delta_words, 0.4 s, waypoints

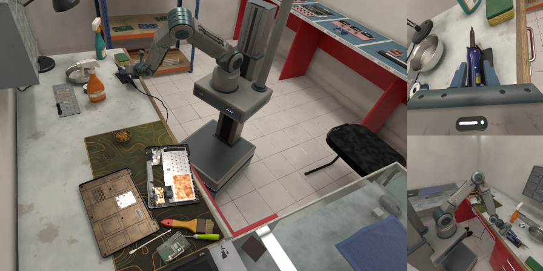R -347 815 1261, -71 51 49, 70 41 59, 32. Base. Camera 1615, 8 71 70, 99 -12 0

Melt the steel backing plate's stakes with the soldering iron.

R left 2 down 4 near 2 tipleft 1 B500500500
